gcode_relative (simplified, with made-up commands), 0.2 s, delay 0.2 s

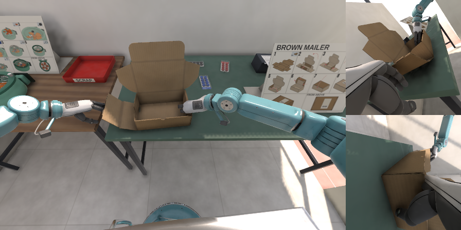R 567 -111 24, 62 8 -78, -6 100 6, 4, tips 14 39 122, 21 58 123, 5 58 124. L 534 278 43, 14 -30 -94, -47 82 -33, 35, tips 15 -22 124, 21 -72 125, 4 -72 125. Base. Camera 164 -6 513, 60 -6 -80, -9 -100 0

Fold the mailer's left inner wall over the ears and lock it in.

T1 G91 G1 X0.0 Y0.0 Z0.0 A0.0 B0.0 C0.0 S0.0
T2 G91 G1 X4.6 Y-27.0 Z16.3 A-3.8 B-1.7 C-4.3 S35.1
T2 M100 (thumb) -0.1 -1.1 -0.1
